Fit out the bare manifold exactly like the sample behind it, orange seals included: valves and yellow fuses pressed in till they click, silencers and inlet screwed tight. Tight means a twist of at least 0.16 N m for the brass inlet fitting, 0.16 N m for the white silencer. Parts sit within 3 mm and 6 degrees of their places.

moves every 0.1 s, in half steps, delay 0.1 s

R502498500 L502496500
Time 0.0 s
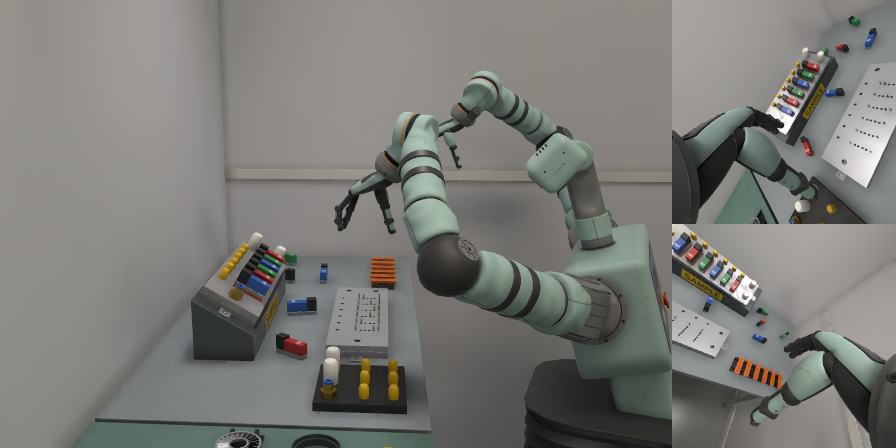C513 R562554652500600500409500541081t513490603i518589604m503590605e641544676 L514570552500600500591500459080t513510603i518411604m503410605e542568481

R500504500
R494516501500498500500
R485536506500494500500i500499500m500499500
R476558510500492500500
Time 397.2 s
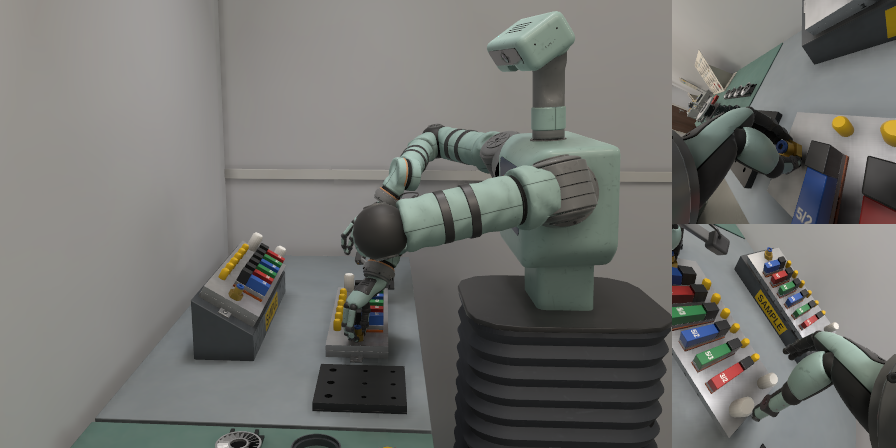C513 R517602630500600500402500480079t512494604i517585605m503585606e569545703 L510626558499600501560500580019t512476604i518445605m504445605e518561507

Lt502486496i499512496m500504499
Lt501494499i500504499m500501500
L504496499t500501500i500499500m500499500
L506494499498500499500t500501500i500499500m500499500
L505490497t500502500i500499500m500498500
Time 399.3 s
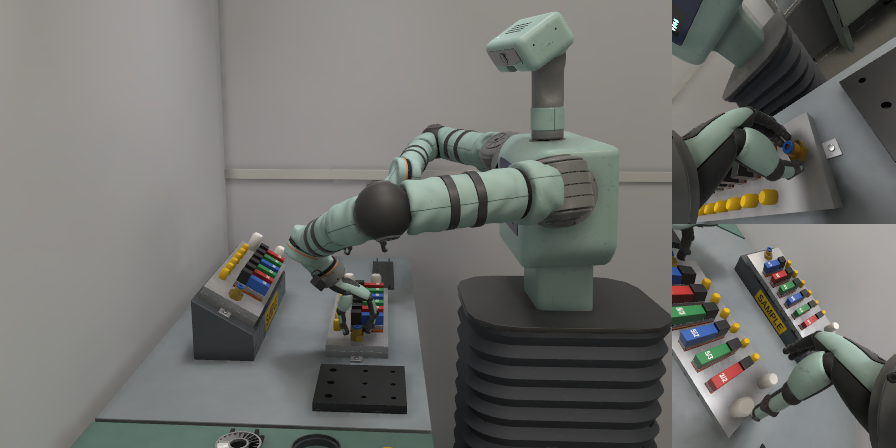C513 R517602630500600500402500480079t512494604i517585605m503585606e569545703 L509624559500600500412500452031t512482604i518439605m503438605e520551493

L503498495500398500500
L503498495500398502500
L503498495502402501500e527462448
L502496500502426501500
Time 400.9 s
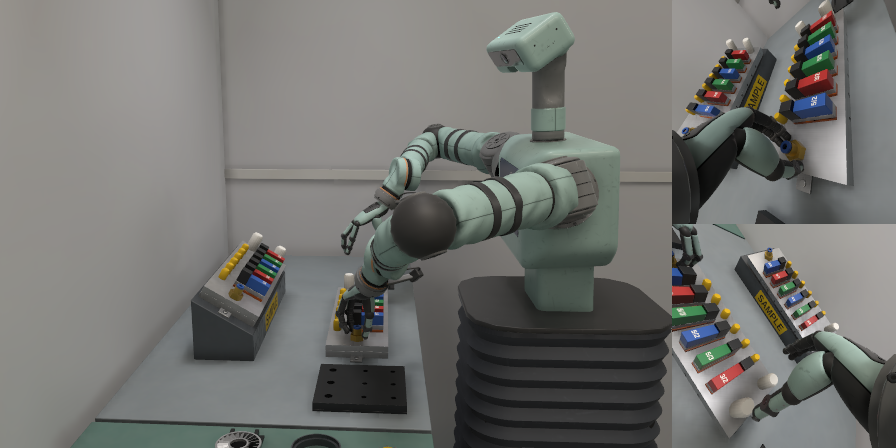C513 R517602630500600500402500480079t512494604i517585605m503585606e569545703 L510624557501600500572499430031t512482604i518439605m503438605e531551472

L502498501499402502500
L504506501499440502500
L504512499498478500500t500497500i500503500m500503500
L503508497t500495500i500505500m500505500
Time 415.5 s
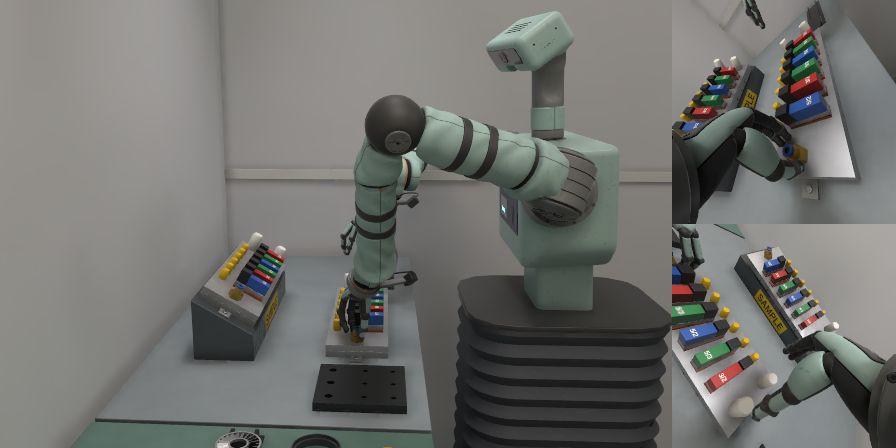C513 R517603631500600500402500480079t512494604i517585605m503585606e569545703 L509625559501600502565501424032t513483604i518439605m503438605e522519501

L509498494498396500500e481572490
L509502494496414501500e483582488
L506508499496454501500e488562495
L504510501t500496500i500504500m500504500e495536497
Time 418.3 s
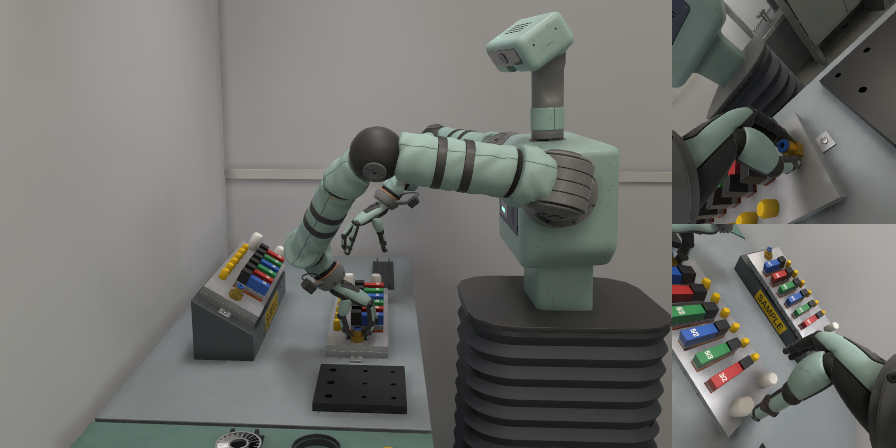C513 R517602631500600500402500480079t512494604i517585605m503585606e569545703 L510627558500600500401500511017t513476604i517444606m503447605e518532523

L504496499500586500500
L504498499500586502500t502482494i499515495m501504498
L503498497500588502500t501484495i499514496m501503499
L503496497499588502500t499485495i499513496
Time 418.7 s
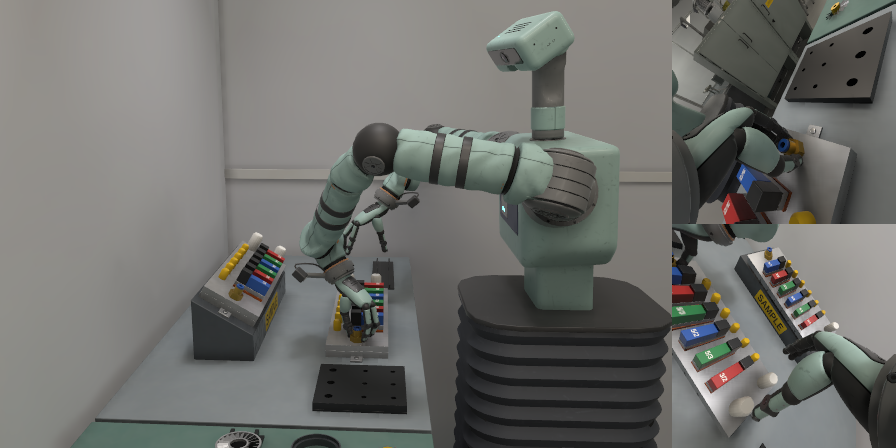C513 R517602631500600500402500480079t512494604i517585605m503585606e569545703 L510627559500600501428500570017t517476604i518443606m503449605e520530534

L501496496498588500500t496485495m501501499
L499496494500574500500e509488519
L499496494500540500500t492486496m501500500
L497496495t491484495i501516496
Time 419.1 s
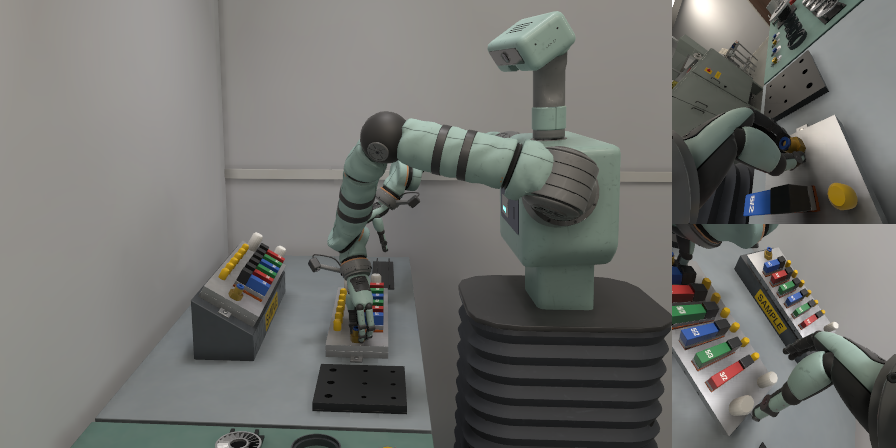C513 R517602631500600500402500480079t512494604i517585605m503585606e568545703 L511627559501600500471501596016t521476604i516442606m503450604e522527540

Lt489483494i501517495
Lt488483494i501516495
Lt495490498i501510498
Lt499498500i500502500m500500499
Lt500501500i500499500m500499500
L497496495502500501500t499502500i500499500m500498500
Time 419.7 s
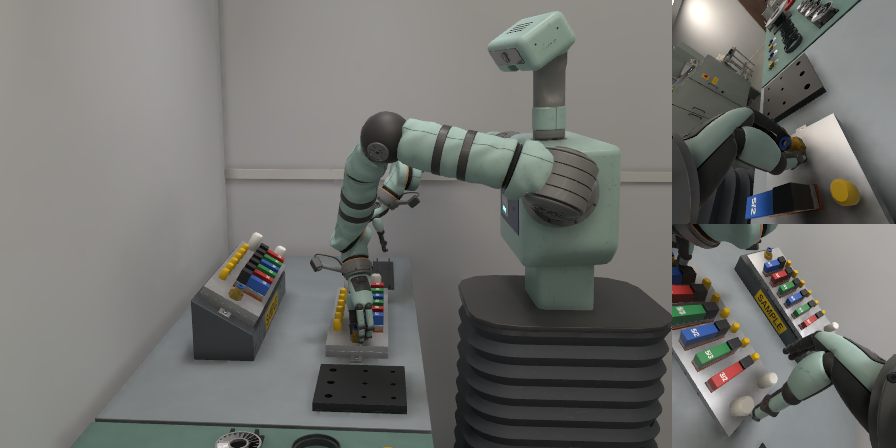C513 R517602631500600500402500480079t512494604i517585605m503585606e568545703 L511627559501600499472501596018t522476604i516441606m503451604e522527540

Li500498499m500497500
Lt499503499i500498499m500496500
Lt497507500i500495499m500488500
Lt494506500i501497499m500487500
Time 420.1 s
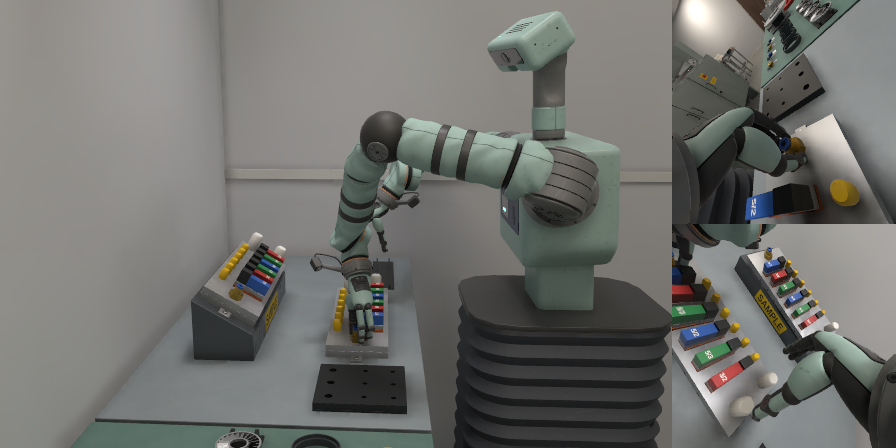C513 R517602631500600500402500480079t512494604i517585605m503585606e568545703 L511627558500600500472500596023t521479604i516439606m502447605e522527539

L501494498t494503500i501500500m501490500
L504484499t495500500m501497500
L507472496500494500500t497503500i501498500m501497500
L509460487500486500500t498504500
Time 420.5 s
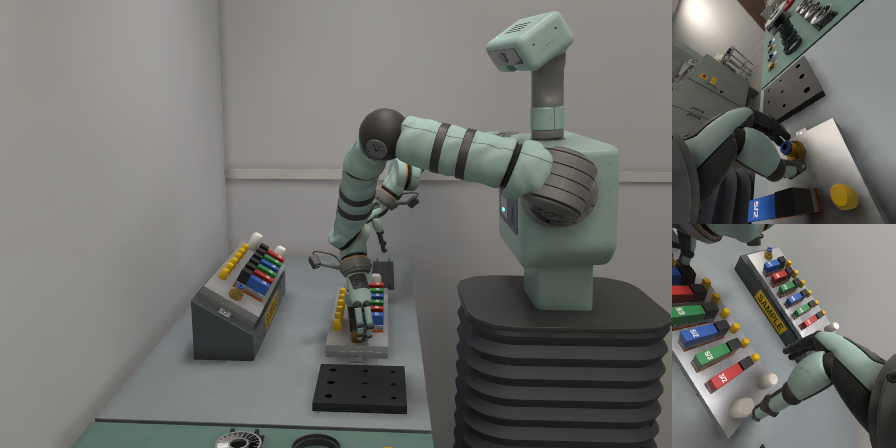C513 R517602631500600500402500480079t512494604i517585605m503585606e569545703 L511624558500600500470500595034t514483604i517437605m503436605e522524538

L511452479500476500500t498505500i500496500m500497501
L516446472500470500500t499507500i500494500m500494500
L519442467500466500500t499504500i500496500m500496500
L519442467500464500500t500508500i500492500m500492500
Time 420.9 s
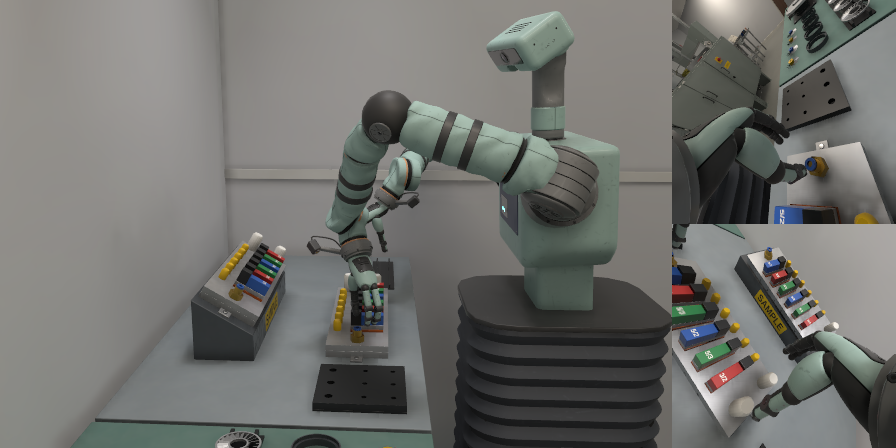C513 R517602631500600500402500480079t512494604i517585605m503585606e569545703 L513614554500600500454499589045t513489604i518432605m503432605e523518532

L519442467500464498500t500503500i500497500m500498500
L521442466500466498500t500507500i500493500m500493500
L519446469500468498500t500503500i500498500m500498500
L516454472498472499500t500508500i500493500m500493500
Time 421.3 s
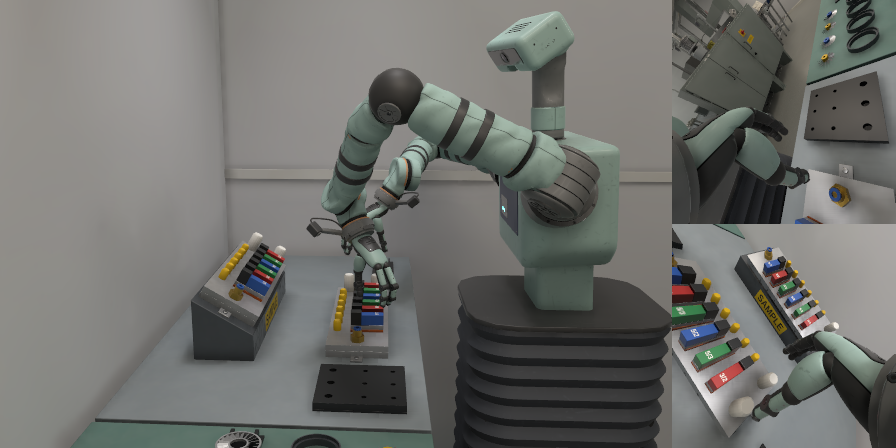C513 R517602631500600500402500480079t512494604i517585605m503585606e569545703 L517602547499600501432499574057t513495604i518425605m503425605e525508521

L513464476498478499500t500503500i500498500m500498500
L511474485500484500500t500507500i500493500m500493500
L506484490500490500500t500507500i500493500m500492500
hold
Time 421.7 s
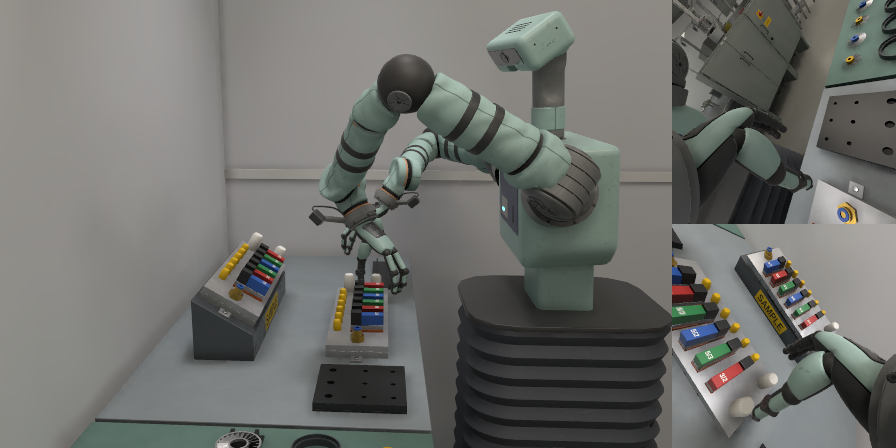C513 R517602630500600500402500480079t512494604i517585605m503585606e569545703 L519595543499600500422499562070t513502604i518419606m503420605e528503513

hold
Lt500501500
hold
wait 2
L503498497
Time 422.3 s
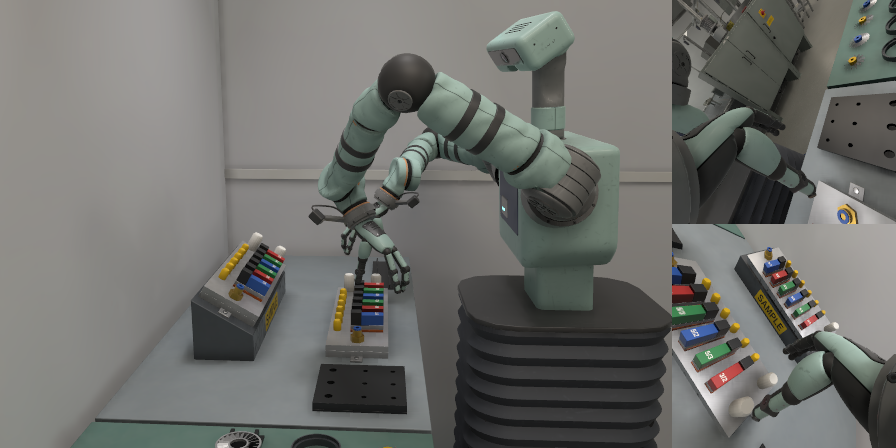C513 R517602631500600500402500480079t512494604i517585605m503585606e569545703 L519595543500600500421500562080t513507604i518415605m503414605e528503512

L503498495
hold
hold
hold
hold
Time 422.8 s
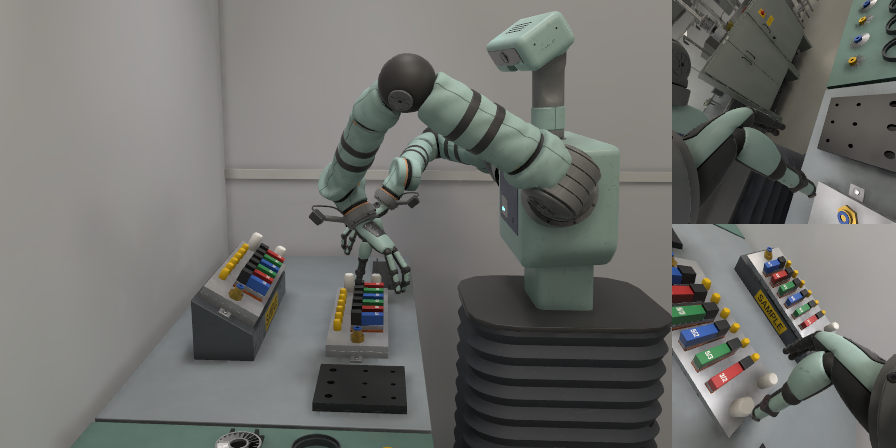C513 R517602631500600500402500480079t512494604i517585605m503585606e569545703 L519595542500600500421500562080t513507604i518415605m503414605e528503512

hold
hold
hold
hold
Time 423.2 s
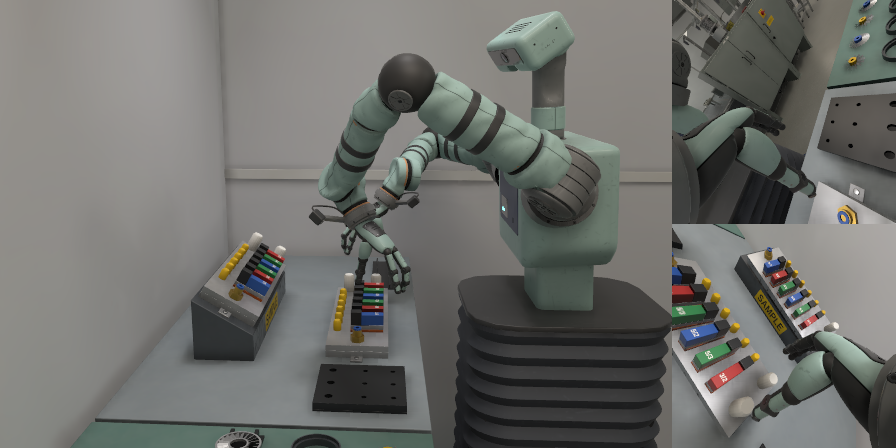C513 R517602631500600500402500480079t512494604i517585605m503585606e569545703 L519595542500600500421500562080t513507604i518415605m503414605e528503512

hold
hold
hold
hold
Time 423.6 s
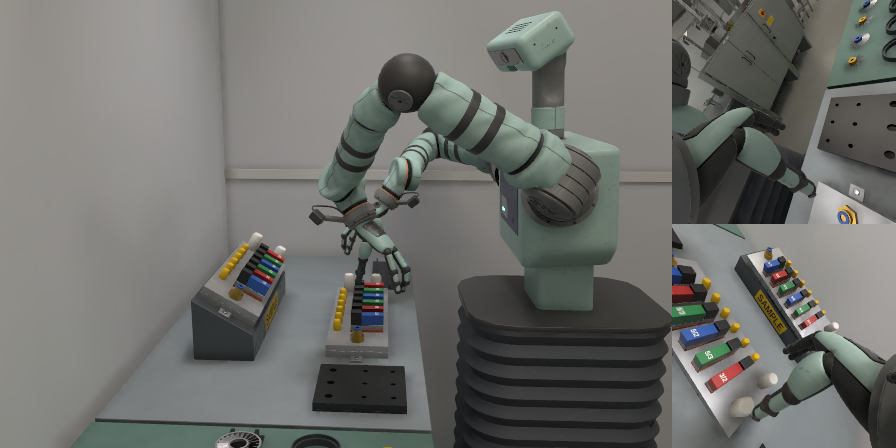C513 R517602631500600500402500480079t512494604i517585605m503585606e569545703 L519595542500600500421500562080t513507604i518415605m503414605e528503512

done
